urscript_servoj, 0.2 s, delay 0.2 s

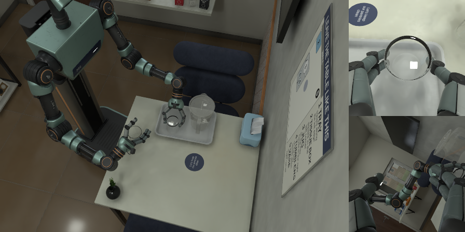R joints 8 19 81 123 -80 60, 513 -145 275, 22 94 25, 51 11 -86, 89, tips 0 -53 145, 12 52 147, -12 52 147. L joints 22 -4 69 39 -80 13, 582 50 67, 19 -67 -72, -96 -27 0, 72, tips 0 46 145, 12 -42 147, -12 -44 147. Torso joints 742. Base. Camera 1014 -689 1580, -25 44 -86, 88 47 -1
servoj([0.1453, 0.3276, 1.4224, 2.1516, -1.3914, 1.0404]) # right
rq_move(76) # right
set_thumb([0.000, -0.053, 0.145]) # right
set_index([0.012, 0.052, 0.147]) # right
set_middle([-0.012, 0.052, 0.147]) # right
servoj([0.3926, -0.0646, 1.2058, 0.6881, -1.3876, 0.2302]) # left
rq_move(110) # left
set_thumb([0.000, 0.046, 0.145]) # left
set_index([0.012, -0.042, 0.147]) # left
set_middle([-0.012, -0.044, 0.147]) # left
set_torso([0.742])
set_base([0.000, 0.000, 0.0000])

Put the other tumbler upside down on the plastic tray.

servoj([0.0654, 0.3678, 1.6164, 1.9536, -1.3717, 0.9938]) # right
rq_move(55) # right
set_thumb([0.000, -0.059, 0.145]) # right
set_index([0.012, 0.057, 0.147]) # right
set_middle([-0.012, 0.057, 0.147]) # right
servoj([0.3771, -0.0426, 1.3190, 0.7015, -1.4675, 0.2869]) # left
rq_move(84) # left
set_thumb([0.000, 0.051, 0.145]) # left
set_index([0.012, -0.051, 0.147]) # left
set_middle([-0.012, -0.050, 0.147]) # left
set_base([0.000, 0.000, -0.0002])
